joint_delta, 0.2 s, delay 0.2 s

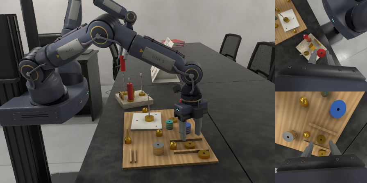R joints 13 63 -7 50 -14 63 50, 628 -365 62, 0 0 -100, 87 50 0, 55. L joints -6 15 -16 108 4 72 50, 357 215 243, -23 -37 -90, -85 52 0, 27. Torso joints 504. Base. Camera 481 -1149 483, -4 95 -31, 100 2 -6

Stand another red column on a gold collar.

L512519498521509458483493 B500500500
